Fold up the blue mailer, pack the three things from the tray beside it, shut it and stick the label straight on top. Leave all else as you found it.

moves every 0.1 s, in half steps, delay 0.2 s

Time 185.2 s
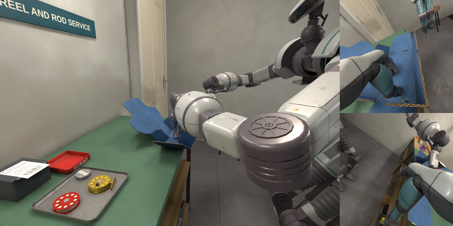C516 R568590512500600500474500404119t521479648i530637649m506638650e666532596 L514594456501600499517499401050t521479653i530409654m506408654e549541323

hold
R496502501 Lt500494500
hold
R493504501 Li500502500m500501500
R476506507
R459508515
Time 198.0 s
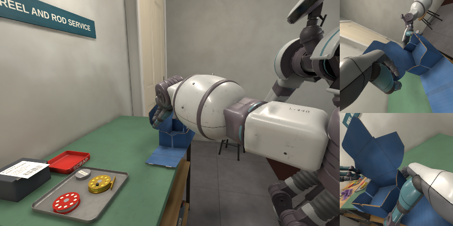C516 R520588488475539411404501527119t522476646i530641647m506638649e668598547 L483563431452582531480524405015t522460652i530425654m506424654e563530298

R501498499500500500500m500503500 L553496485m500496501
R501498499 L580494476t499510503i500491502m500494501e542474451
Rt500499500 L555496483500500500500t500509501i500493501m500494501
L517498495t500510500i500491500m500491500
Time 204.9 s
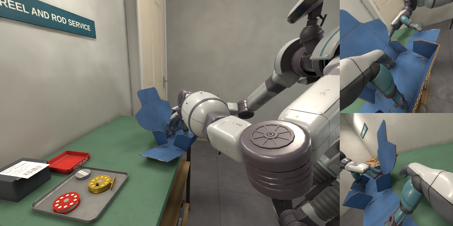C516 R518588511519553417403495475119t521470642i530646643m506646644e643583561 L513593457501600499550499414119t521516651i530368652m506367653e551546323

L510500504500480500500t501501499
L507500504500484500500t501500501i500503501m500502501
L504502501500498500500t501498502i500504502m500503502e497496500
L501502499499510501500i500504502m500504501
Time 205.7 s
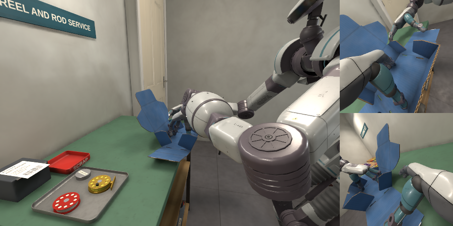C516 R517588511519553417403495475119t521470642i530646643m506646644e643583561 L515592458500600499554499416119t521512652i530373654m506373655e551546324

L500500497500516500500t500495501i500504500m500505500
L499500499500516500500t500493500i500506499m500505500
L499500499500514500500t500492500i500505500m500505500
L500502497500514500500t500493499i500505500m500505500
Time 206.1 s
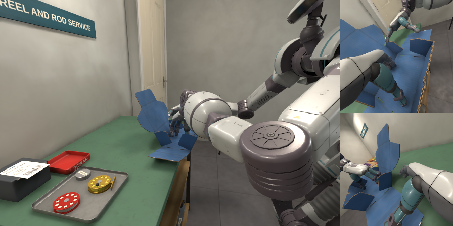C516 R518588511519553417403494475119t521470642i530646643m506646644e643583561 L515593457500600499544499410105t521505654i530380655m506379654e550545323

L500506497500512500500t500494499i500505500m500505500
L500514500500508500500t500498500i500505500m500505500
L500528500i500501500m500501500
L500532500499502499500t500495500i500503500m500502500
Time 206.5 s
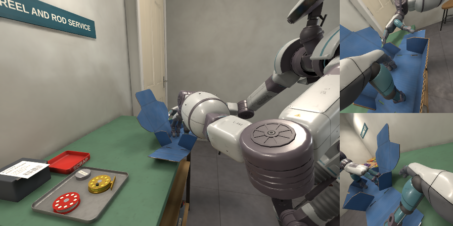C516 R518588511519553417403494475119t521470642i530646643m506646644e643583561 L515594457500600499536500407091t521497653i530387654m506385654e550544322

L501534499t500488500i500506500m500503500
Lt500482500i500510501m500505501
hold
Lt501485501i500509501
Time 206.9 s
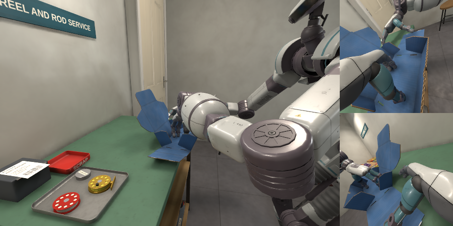C516 R518588511519553417403494475119t521470642i530646643m506646644e643583561 L515594458500600500535500406090t521498653i529387654m505387653e550545323

Lt501490500i501507500
Lt501494500i501504500m501503500
R494502503 Lt501498500i501502500
R491502503 Lt501499500
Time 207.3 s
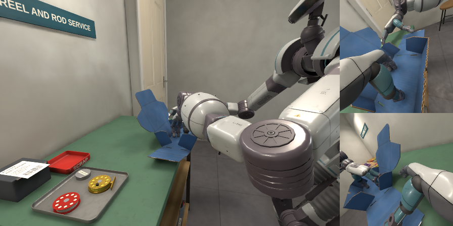C516 R518588511519553417403494475119t521470642i530646643m506646644e643583561 L515594458500600500535500406084t521493653i529390655m505388654e550545323

Li500501500
Lt500500501m500501500
Lt500501501i500500501m500501501
hold
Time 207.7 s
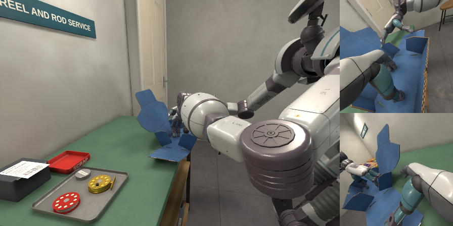C516 R517588512519553417403494475119t521470642i530646643m506646644e642583561 L515594458500600499535499406084t521493653i529390654m505388654e550545323

R502506484496508499500 L502536493
R505510462490518498500 L500540494i501499500
R507512446486524497500 L501542496
R504510443486522497500
R502510445486518500500
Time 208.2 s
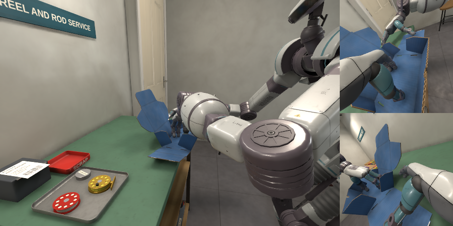C516 R518589504510548413401494486119t521470642i530646643m506646644e649588558 L515594458500600500535500406083t521493654i529390655m505388654e550545323

R505510451487516501500
R516510459491516503500
R526506469496516504500
R530506474497518506500 Lt500502500
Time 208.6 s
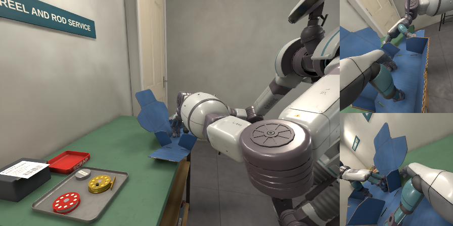C516 R521590493498540409400493499119t521470642i530646643m506646644e658594552 L515594458500600499535500406084t521493654i530390655m506388654e550545323

R526506475498520507500
R516508476500522508500
R505506479501524507500
R499502482499524501500i501498500
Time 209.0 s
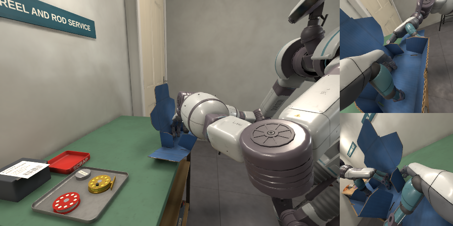C516 R526591488482539410402488514119t521470642i529647643m506646644e672598548 L515594458500600500535500406084t521493654i530390655m506388654e550545323

R496496482497524494500
R495488486495518486500
R493482493493512479500i501498501
R492484497495506483500
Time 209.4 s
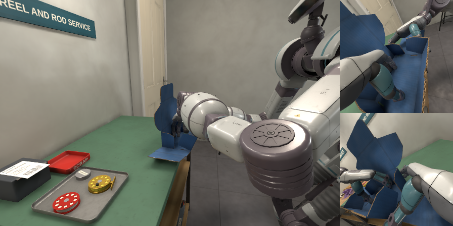C516 R526590485468539413405492531119t521469642i530647642m506646644e677602541 L515594458500600500535500406084t521493653i530390655m506388654e550545323

Rt501501500i501498502
R496504501500500497500
R496504501
Rt501501500
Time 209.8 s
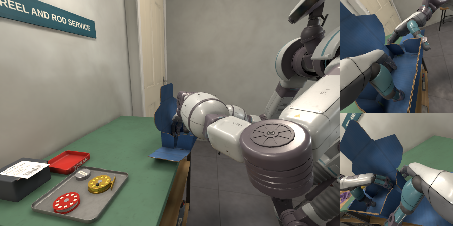C516 R525587484469539413406500534119t521469642i531646643m506646644e675603539 L515594458500600500535500406084t521493653i530390655m506388654e550545323

Ri499500500m500497503
R493504501500502500500t500503501i499498501m500499500
R490504501t500508504i499494503m500498501
Rt500513506i499491504m500497500
R493506501500502497500t500514506i500491504
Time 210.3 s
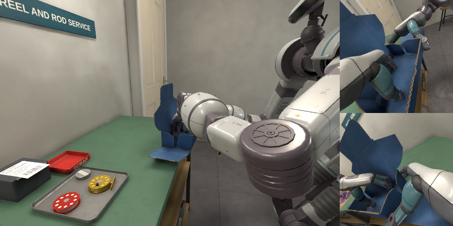C516 R525587484468539414406500535119t522470642i530645644m506644645e674603539 L515594458500600500535500406084t521493653i530390655m506388654e550545323

Ri500492503m500496501
Rt501510503
R493506498500500500500t501510503i499493503m500498501
Rt501510503i499492503m500498501
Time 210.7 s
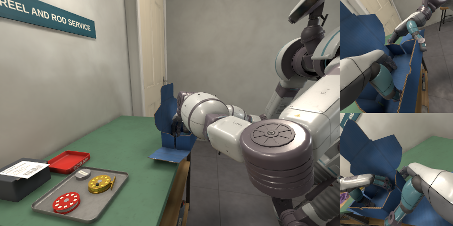C516 R525587485468539414406501535119t521477645i531640646m506641646e674603538 L515594458500600499535500406084t521493653i529390655m506388654e550545323

R494504500t500509503i499493503
Rt500508503m500499501 L506526492
Rt500506503i499494503 L513504487t500501500e506492486
Rt500505502i499496502 L516466488t501499500i500504500m500505501e499476484
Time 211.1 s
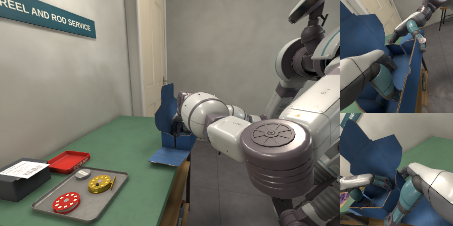C516 R524588485467539414407500536119t522478646i530640647m506640646e675604538 L515594458499600499535499406083t521492654i529389655m506388654e550545323

Rt499504502i499498501m500501500 L514420492t501494500i500508500m501509500e490462490
Rm500500501 L513396496t501490500i500511500m500510500e485456495
Rt499501500i499498501 L511398495500502500500t500490500i500511500m500511500e485454495
Rt500500499i500499501m500500501 L512422478499510504500t500501500i500500499m500501500
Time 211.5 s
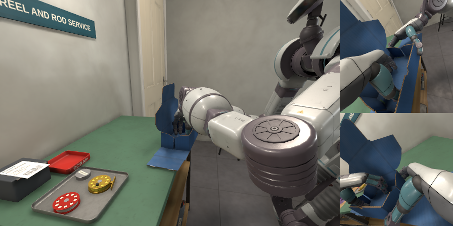C516 R524588484468539414406500535119t522478646i530639647m506640647e674603538 L518583455500600499535499406076t521490654i530394655m506393655e549538320

Rt500499499 L516450456498518510500t500494499i500504499m500503499
R496502501500498500500i499499500m500501499 L522470440498526513500t500501500i500502500m500502500
R490502501500496500500t499499500i499499500 L527482430498532513500t500497500i500505501m500505500
R487502504500494500500 L528488426497532514500t500499500i500501500m500501500
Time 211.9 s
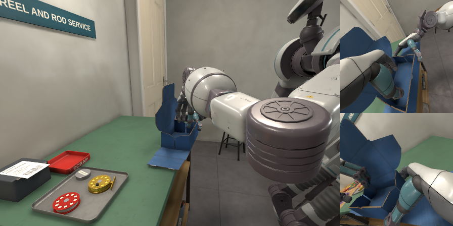C516 R523588485468539414406501535119t522477645i530640647m506641648e674603538 L521567449494600499526500403063t521483653i530400654m506399654e551530312

R486502505500492500500m500501500 L527490424498532516500t500491499i500505499m500502499
R484500504500492500500 L525496420498530516500t500499500i500501500m500501500
R484502504500492500500 L524504416498526518500t500498500i500502500
R486500503500494500500t499501500i501500500 L523518408500518523500t500502500i500499500e586462414
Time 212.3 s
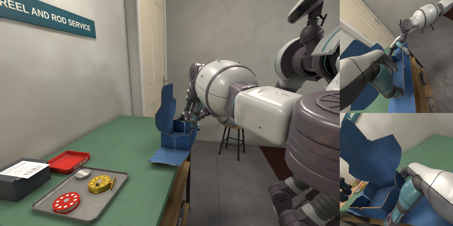C516 R521588485472539412405501530119t522475645i530640647m506642647e669601542 L526564433482598501502501400054t521479653i530405654m506403654e563524296

R487502504500494500500 L520530403501512524500i500499500m500501500
R491500503 L516540404502508526500
R496500501500498500500 L510550410501504527500
Rt499501501i500498501m500499500 L501566421500500528500
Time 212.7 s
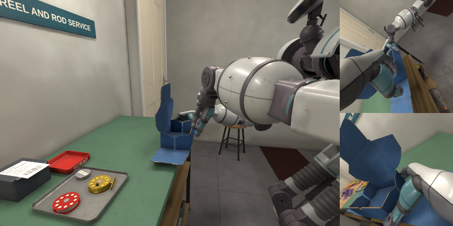C516 R518588486477539411403501526119t522476645i530640647m506642647e665600544 L530568413465594504489500401055t521480653i530405654m506404654e584516277

L493580435498498530500
Rt500502501 L488588445497498528500
Rt501502500 L487586449497496528500
Rt501501500 L491580453498496527500
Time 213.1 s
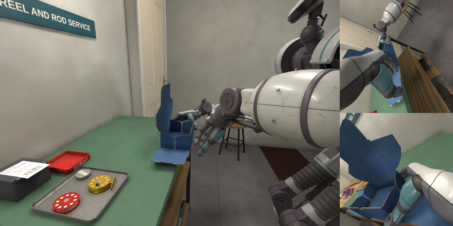C516 R518588486477539411403501525119t521475645i530640647m506641647e665599544 L529583397446584504489497401055t521480653i530404655m506404654e600510268

Ri500499500 L492568457500496523500
Rt499501500 L492562463498498518500
Ri500499501 L493550473498498516500
Rt499502501i500498501 L496526487
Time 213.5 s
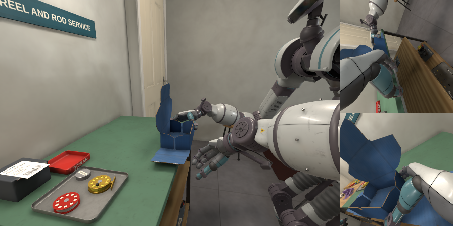C516 R518588486477539411403501525119t522476645i530640647m506641647e665600544 L526598386431573501492495400055t521480653i530404655m506404654e605510266

Rt500502501
Rt500501501 L500498500
hold
hold
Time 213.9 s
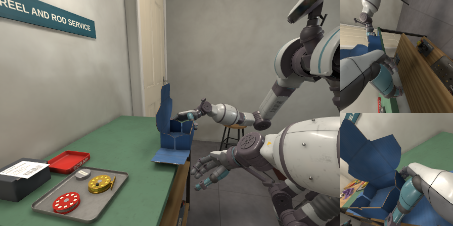C516 R518588486477539411403501525119t521476645i530640647m506641647e665599544 L526603384427569500493494400055t521480653i530404655m506404654e606511266

Rt500501500
R503502497i500499500
hold
hold
Rt499502501i500498502
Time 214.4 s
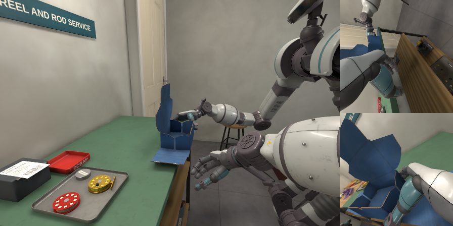C516 R518588486477539411403501525119t522476645i530640647m506641647e665600544 L526603384427569500493494400055t521480653i530404655m506404654e606511266

Ri500497502
Rm500499501 L497500500
L487502501503498509500
Rt500501500i500498500 L477504502504496518500
Rm500501500 L474506505505494523500
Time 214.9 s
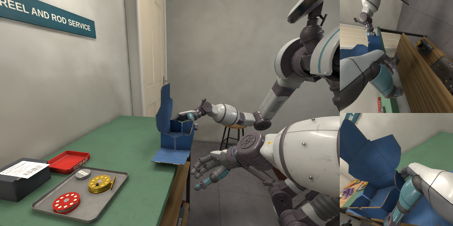C516 R518588486477539411403501525119t522476646i530640647m506641647e665600544 L525603384427568500494494400055t521480653i530404655m506404654e606512266

Rt499500500i499499501 L472506508507494524500
Ri499499501 L473508509507494524500e494536508
L474504508507494524500e493530507
L482470504504498513500e499496499
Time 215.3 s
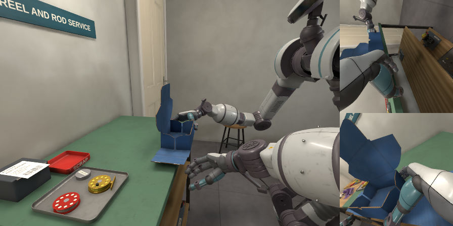C516 R518588486477539411403501525119t522476645i530641647m506641648e665600544 L519604385417555500499497400055t521480653i530404655m506404654e605519268

Ri500499500 L492434500500504497500
L497418500500506489500
Rt500499500 L499422504500508486500
L498432510500508486500
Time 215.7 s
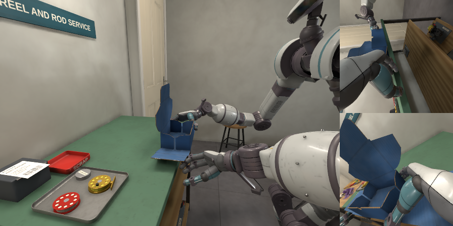C516 R518588486477539411403501525119t521475645i530641647m506642648e665600544 L515595385414551501499500400055t521480653i530404655m506404654e605513267

R500500500 L495442515500508486500
L495450518500506486500
L498452521499506484500
L501454527499508484500
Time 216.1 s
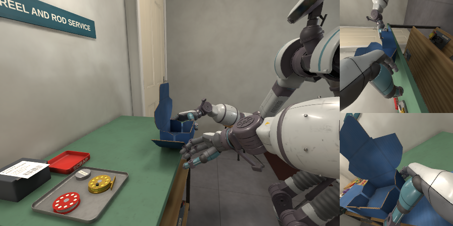C516 R518588486477539411403501525119t522474645i530642646m506642648e666600544 L515581388420560505493500400055t521480653i530404655m506404654e606507266

L501456533499510484500
L498456538499510482500
L499454551498510480500
L500456566498510477500m500499500e430528537
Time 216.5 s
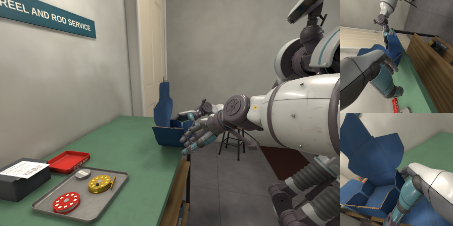C516 R518588486477539411403501525119t522474645i530641646m506642648e666600544 L515571394428569509487500401055t521480653i530404655m506405654e601508268

L499464576496508476500
L496470582495508474500
L496480585495506474500m500499501
L493488585496504479500
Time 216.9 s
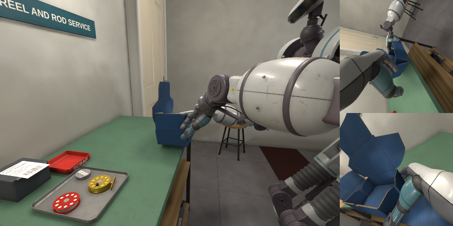C516 R518588486477539411403501525119t521474645i530641646m506642648e666600544 L516563409441580512480500402055t521480653i530404655m506405654e584515277

Rt500501500i500499501 L492502583497502486500m500498501e418532571
L487516582497500491500
L480534575
L475550563i500495501
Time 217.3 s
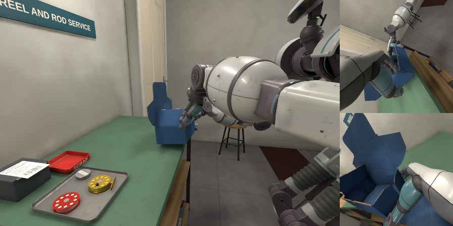C516 R518588486477539411403501525119t521474645i529643646m506642648e666600544 L515562427454588511477500403053t521480653i530408654m506405655e566523293

L481568546m500501499
L488572531i500495500
L494548514i500496500
hold
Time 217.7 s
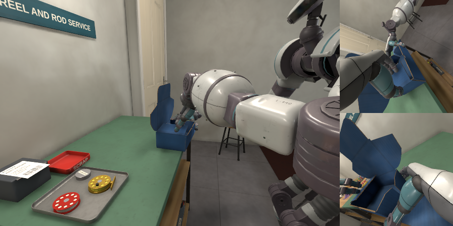C516 R518588486477539411403501525119t521474645i529643646m506642648e666600544 L510574440455589510477500403055t521480653i530405655m506404655e559532303

L501504501
Lt501496500
L501504499500502500500t501495500i500501500
L499518490499510496500t502494500
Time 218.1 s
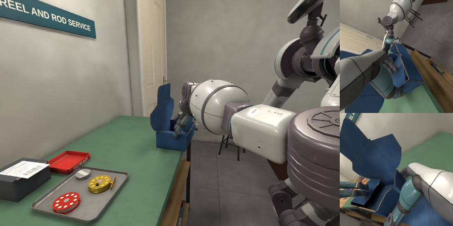C516 R518588486477539411403501525119t521474645i529643646m506642648e666600544 L510577441454588510477500403060t520483653i530402655m506404654e559533303

L497532483497518489500
L496532484497516489500t502494500i501502500
L495522489497506491500e499496501
L494518491497500494500t500501500i501503500e497496503
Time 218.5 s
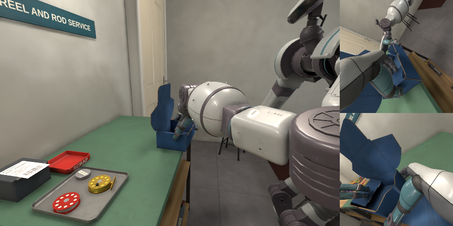C516 R518588486477539411403501525119t521474645i530642647m506642648e666600544 L510582439460591513469500405056t522479653i529402655m506404654e560533303

L494518494497500494500t499503500
L494532494497500494500
L493538496497500494500t499499500i500501500m500501500
L494526497t500495500i499500500m500505500
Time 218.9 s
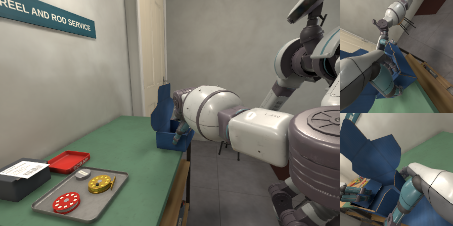C516 R518588486477539411403501525119t521474645i530642647m506642648e665600544 L509586437464593513468500405054t522479653i530404655m506404654e559534303

Ri500500499 Lt500491500m500508500
L499498496t500489500m500511500
Ri500501499 L497498491t500498500m500511500
L496498493500502500500t500496499i500504500m500501499
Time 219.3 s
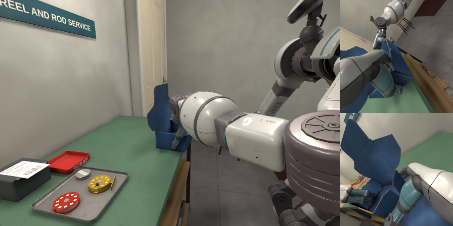C516 R518588486477539411403501525119t521475645i530641647m506642648e665600544 L508591437466593512468500405047t522474653i529404655m506409654e559535304

Lt501488497i500511499m500501498
Lt502476494i500516497m500502497
Lm500506498
Lt501480495i500514497m500508499
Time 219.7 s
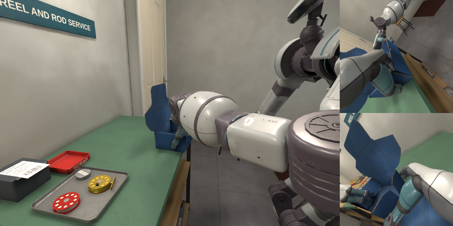C516 R518588486477539411403501525119t521475645i530642646m506642648e665600544 L508590435466593512467500406037t522468652i529410654m506413654e560534303

Lm500507499
Lt501484495i500510498m500506499
Lt502483495i500510498m500506499
R496502499t502501501 L499500501t502482495i500510498m500506499
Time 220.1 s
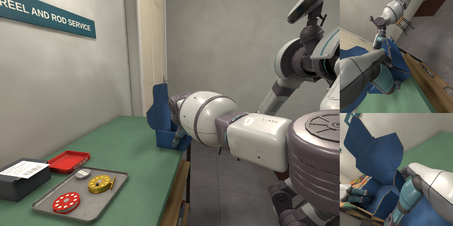C516 R519588486478539411403501524119t520474645i530642646m506642648e665599545 L507590435466593512467500406020t522460651i529419653m506420652e560534303

R492504497 L494500503t502481494
L494500500500502500500t502481494i500510498m500506499
Rt502503501 L496498496t502481494m500506499
Lm500506498
